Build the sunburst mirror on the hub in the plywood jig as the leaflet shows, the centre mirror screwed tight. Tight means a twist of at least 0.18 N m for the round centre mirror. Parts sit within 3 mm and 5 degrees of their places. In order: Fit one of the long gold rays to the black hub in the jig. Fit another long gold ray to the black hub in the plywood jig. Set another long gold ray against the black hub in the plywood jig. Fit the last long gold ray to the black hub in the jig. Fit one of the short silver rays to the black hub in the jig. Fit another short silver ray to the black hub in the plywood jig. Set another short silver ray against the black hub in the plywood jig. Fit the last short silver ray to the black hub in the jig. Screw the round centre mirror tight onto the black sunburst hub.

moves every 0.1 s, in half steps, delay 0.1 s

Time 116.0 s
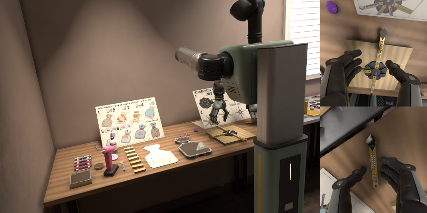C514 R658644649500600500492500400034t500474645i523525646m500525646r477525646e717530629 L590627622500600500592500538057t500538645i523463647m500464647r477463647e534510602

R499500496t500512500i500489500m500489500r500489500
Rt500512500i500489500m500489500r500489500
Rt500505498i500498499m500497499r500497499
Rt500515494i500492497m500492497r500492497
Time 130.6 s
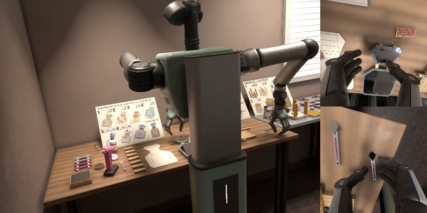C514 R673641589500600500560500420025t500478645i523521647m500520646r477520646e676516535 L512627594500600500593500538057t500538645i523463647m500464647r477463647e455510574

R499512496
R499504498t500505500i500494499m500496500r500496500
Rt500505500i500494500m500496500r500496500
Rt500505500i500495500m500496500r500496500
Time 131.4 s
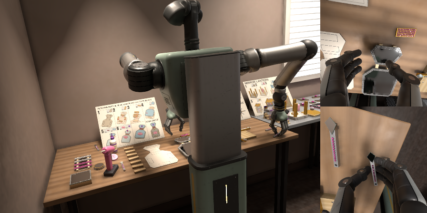C514 R672644589500600501560500420009t500485645i523510647m500512646r477513647e676517536 L512627594500600500593500538057t500538645i523463647m500464647r477463647e455510574

Rt500500499m500496500r500501500
Rt500506498i500496499m500499500r500497499
Rt500516493i500491496m500495497r500492497
Rt500525488i500487494m500490495r500487495
Rt500527485i500485493m500487494r500486494
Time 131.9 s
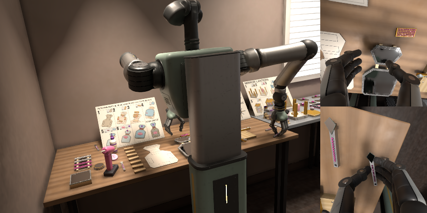C514 R673644589500600501560500420006t500486645i523508647m500510647r477511647e676517536 L512627594500600500593500538057t500538645i523463647m500464647r477463647e455510574

Rt500525486
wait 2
R499490496
R499478496
R493456498500504500500
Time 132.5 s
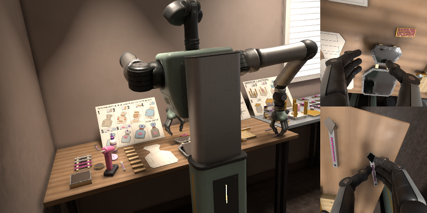C514 R673644588500600500560500420004t500488644i523508647m500510646r477511646e676517536 L512627594500600500593500538057t500538645i523463647m500464647r477463647e455510574

R478442499500510500500e501490472
R453444503500526500500e501498478
R425460508500544500500e501508497
R406480509500554500500
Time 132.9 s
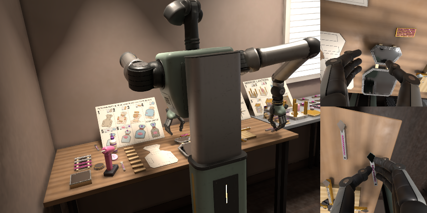C514 R668633589501600500552500415004t500488644i523508647m500510646r477511646e676515530 L512627594500600500593500538057t500538645i523463647m500464647r477463647e455510574

R400494510500556500500
R398500511498558501500
R398500509499560503500
R397498507501560502500
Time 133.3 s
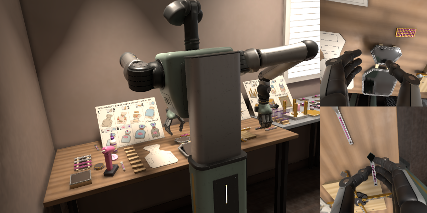C514 R647631592501600500514500401004t500488644i523508647m500510646r477511646e676518537 L512627594500600500593500538057t500538645i523463647m500464647r477463647e455510574

R403498507500556500500
R413500506498550501500
R426502506498542501500
R444510504500532500500
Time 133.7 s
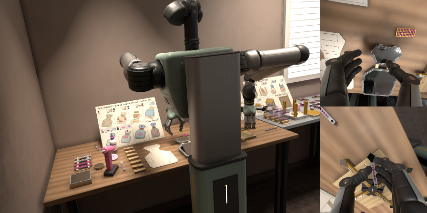C514 R627631594500600500473500404004t500488644i523508647m500510646r477511646e674523550 L512627594500600500593500538057t500538645i523463647m500464647r477463647e455510574

R460518501500524500500
R478520499
R491516499500504500500
R499508498
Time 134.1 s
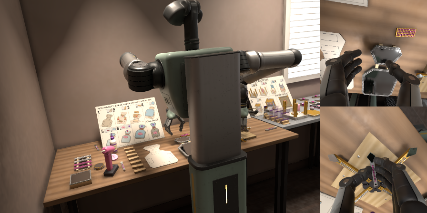C514 R618635595500600499456500410004t500488644i523508647m500510646r477511646e671527559 L512627594500600500593500538057t500538645i523463647m500464647r477463647e455510574

hold
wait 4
Rt500524487m500487494r500486494
hold
hold
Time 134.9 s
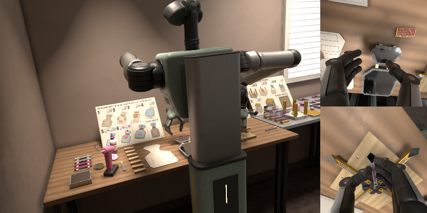C514 R618636595501600499456500410004t500488644i523508647m500510646r477511646e671528559 L512627594500600500593500538057t500538645i523463647m500464647r477463647e455510574

R499502498500504500500
R499506498500508500500
R499506498501508502500
R499504498503506501500
R499502496
